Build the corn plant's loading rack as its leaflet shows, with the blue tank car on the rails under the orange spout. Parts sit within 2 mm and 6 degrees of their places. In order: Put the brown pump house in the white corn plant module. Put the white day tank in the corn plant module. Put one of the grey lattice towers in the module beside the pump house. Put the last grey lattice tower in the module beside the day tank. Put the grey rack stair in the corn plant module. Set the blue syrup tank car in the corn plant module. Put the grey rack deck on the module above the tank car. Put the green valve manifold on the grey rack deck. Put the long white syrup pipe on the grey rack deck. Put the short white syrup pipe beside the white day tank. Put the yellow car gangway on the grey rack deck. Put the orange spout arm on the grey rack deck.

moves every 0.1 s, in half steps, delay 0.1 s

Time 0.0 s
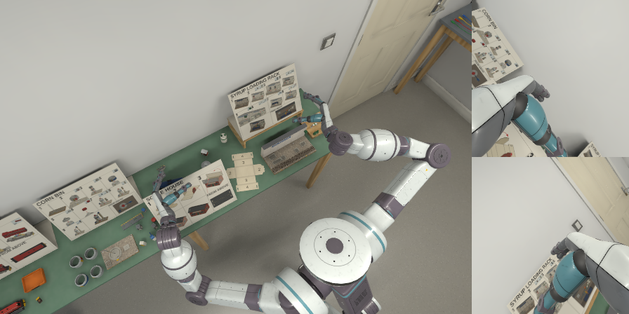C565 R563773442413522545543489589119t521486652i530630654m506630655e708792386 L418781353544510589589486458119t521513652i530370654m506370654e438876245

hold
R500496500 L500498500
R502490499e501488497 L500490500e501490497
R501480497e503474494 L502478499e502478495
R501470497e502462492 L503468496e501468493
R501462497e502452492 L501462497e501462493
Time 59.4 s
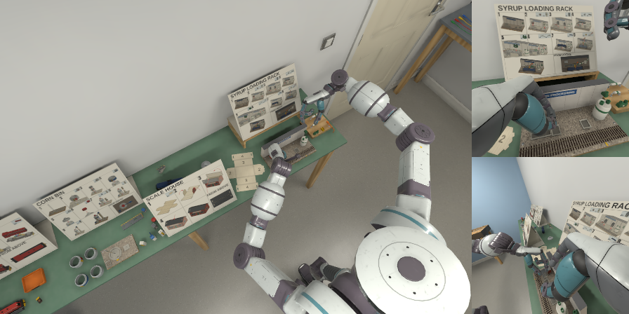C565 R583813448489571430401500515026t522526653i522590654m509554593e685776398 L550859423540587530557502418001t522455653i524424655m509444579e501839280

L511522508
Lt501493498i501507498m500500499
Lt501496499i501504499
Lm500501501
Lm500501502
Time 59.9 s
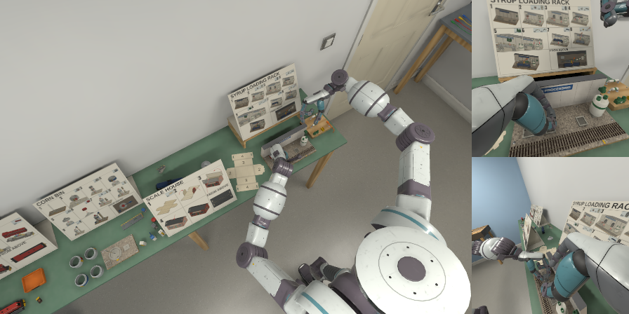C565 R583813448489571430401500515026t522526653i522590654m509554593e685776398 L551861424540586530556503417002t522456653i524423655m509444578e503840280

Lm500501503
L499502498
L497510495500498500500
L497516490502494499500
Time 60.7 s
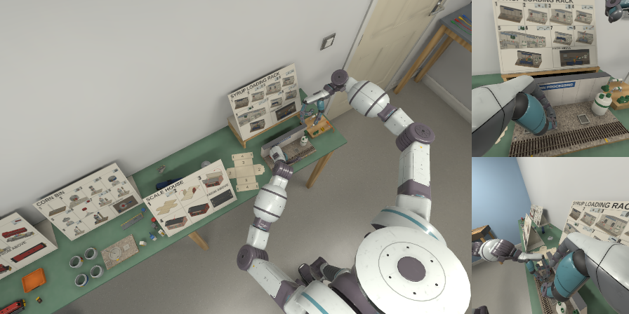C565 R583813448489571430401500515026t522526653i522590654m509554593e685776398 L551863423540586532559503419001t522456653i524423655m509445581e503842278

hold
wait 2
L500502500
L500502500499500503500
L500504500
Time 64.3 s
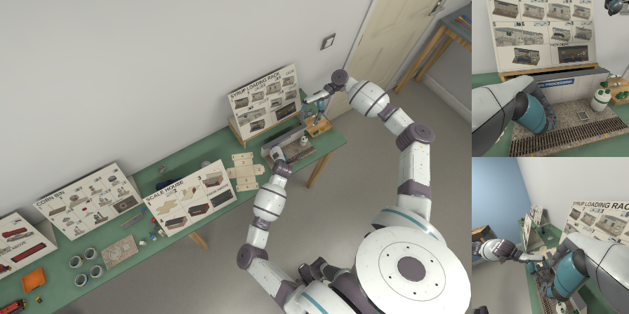C565 R583813448489571430401500515026t522526653i522590654m509554593e685776398 L551865422541587529557501418002t522456653i524423654m509444581e503842278

Lt501495499i501505499
Lt501494498i501506498
Lt501493498i501507498m500500499
Lt500496499i500504499
Lt500499500i500501500m500500501
Lt500501500i500499500m500500501
Lt500501500i500499500
Lt500501500i500499500
Lt500502500i500499500
Lt500505500i499495500
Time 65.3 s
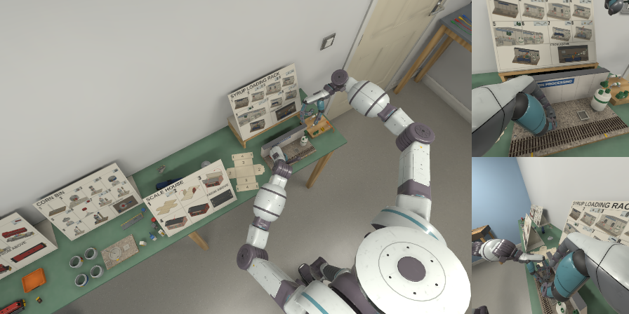C565 R583813448489571430401500515026t522526653i522590654m509554593e685776398 L551865422541587528557500418004t522457653i524421655m509444581e503842278

Lt500509500i499494500m500502504
Lt500507500i499496500m500500505
Li500499500m500500507
L498494501i500502500m499500508
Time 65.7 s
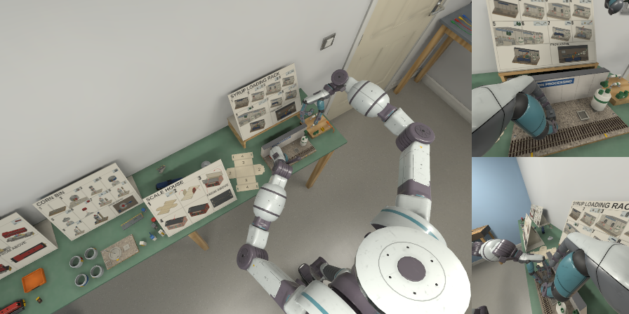C565 R583813448489571430401500515026t522526653i522590654m509554593e685776398 L551865422541587528557500418014t521465653i523416655m509445585e503842278

L496486497
L495476496i500502500
L493472495m500500502
L490466494i500501500
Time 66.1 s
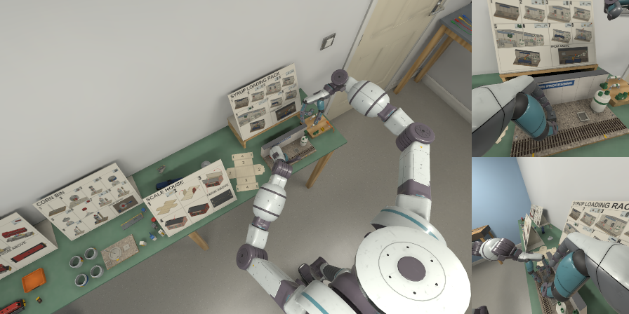C565 R583813448489571430401500515026t522526653i522590654m509554593e685776398 L551862422541587529557500418014t521466653i523417655m508446592e502841279

L485462490
L482466487e475486495
L478478485
L480490488
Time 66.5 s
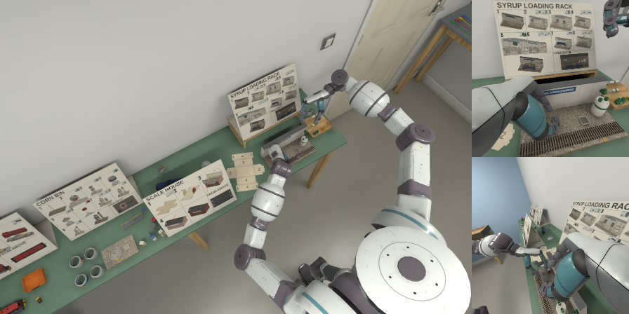C565 R583813448489571430401500515026t522526653i522590654m509554593e685776398 L548856420541587529557501418013t521466653i523418655m508446593e499839278

L490498494
hold
hold
hold
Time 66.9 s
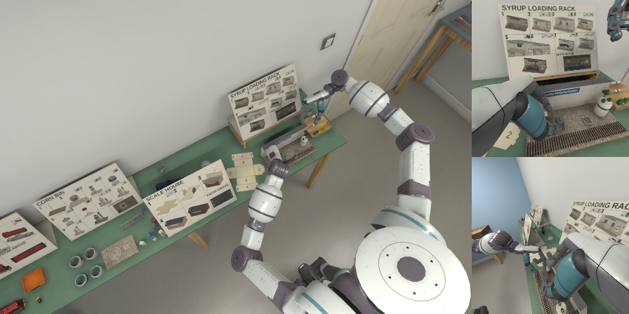C565 R583813448489571430401500515026t522526653i522590654m509554593e685776398 L545854418541587529557501418013t521466653i523418655m508446593e497839277

L489484492t500501500i500499500
L475464486
L457438480
L448424476
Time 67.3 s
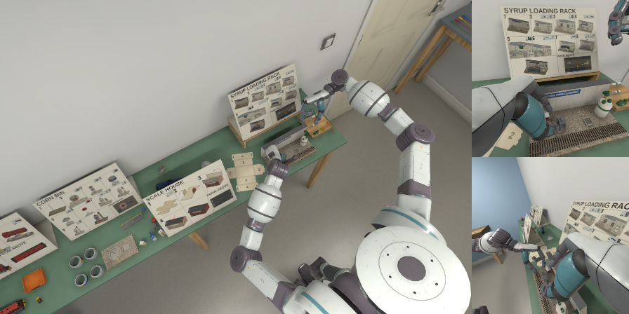C565 R583813448489571430401500515026t522526653i522590654m509554593e685776398 L543851417541587529557501418014t521466653i523417655m508446593e495838276

L439414471e448464487
L438412470e445460486
L436408469500498500500e446458488
L437408468e450460488
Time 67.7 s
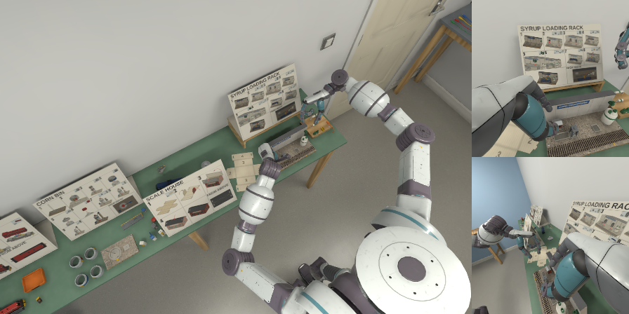C565 R583813448489571430401500515026t522526653i522590654m509554593e685776398 L532834411541587529557501418015t521467653i523417655m508446593e485831273

L436408469e451458490
L436406469499500498500e453454489
L433410468
L429414465499498498500
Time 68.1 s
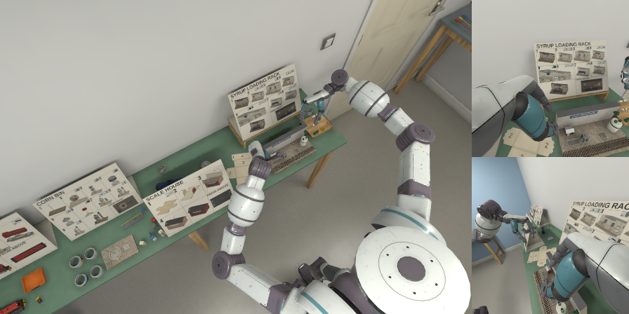C565 R583813448489571430401500515026t522526653i522590654m509554593e685776398 L517813404541586530558501418015t521467653i523417655m508446593e473821270

L421432458499498498500
L411446453501496497500
L404468447503496496500
L400484445503494496500e460490426
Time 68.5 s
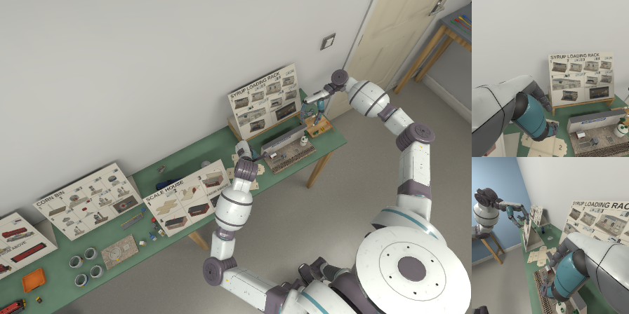C565 R583813448489571430401500515026t522526653i522590654m509554593e685776398 L503801396541586531559501419015t521467653i523417655m508446593e467816264

L398494441501494497500
L398496441502494499500
L399498443504494498500
L399500443503492496500
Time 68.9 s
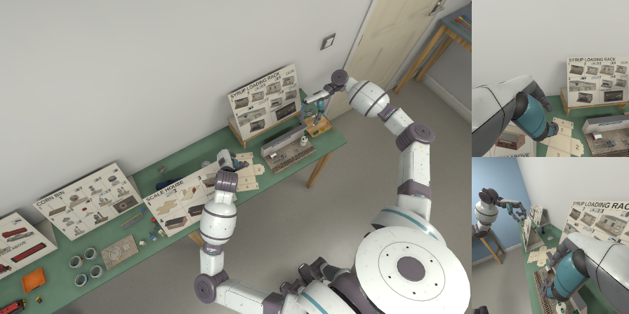C565 R583813448489571430401500515026t522526653i522590654m509554593e685776398 L480798383541584535563501422015t521467653i523417655m508446593e459814244

L399500443503492496500
L398498441503492496500
L398500441503494496500
L398498441503494496500e484482429
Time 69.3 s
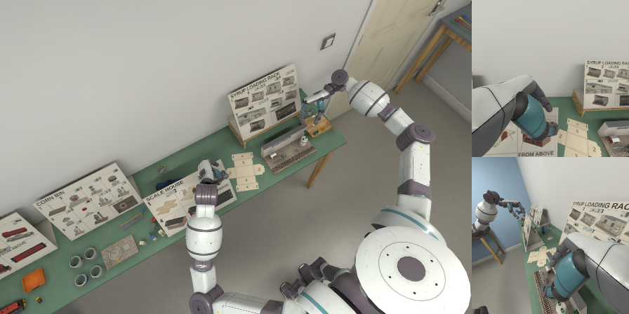C565 R583813448489571430401500515026t522526653i522590654m509554593e685776398 L460798371541582539567501426015t521467653i523417655m508446593e455813229

L399500443503494496500
L399498443503492496500
L399502443501492497500
L398500441502492499500
